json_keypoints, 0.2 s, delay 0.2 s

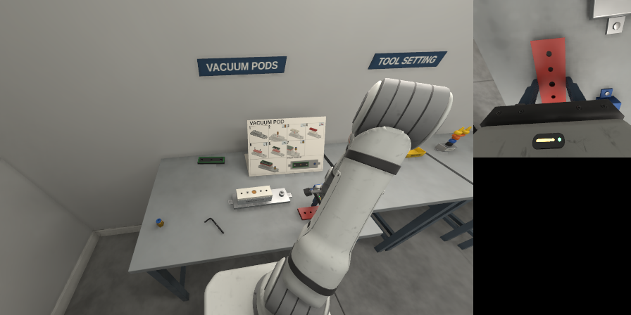R 345 -276 15, 0 1 -100, 100 -3 0, 54. Base. Camera 6 138 691, 74 -11 -67, -15 -99 0
{"arm": {"points": [345.2, -277.2, 134.7, 308.3, -275.3, 14.7, 382.1, -277.5, 14.7]}, "base": [0.0, 0.0, 0.000]}

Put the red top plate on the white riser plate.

{"arm": {"points": [345.0, -276.2, 147.0, 313.2, -274.4, 27.0, 376.9, -276.4, 27.0]}}
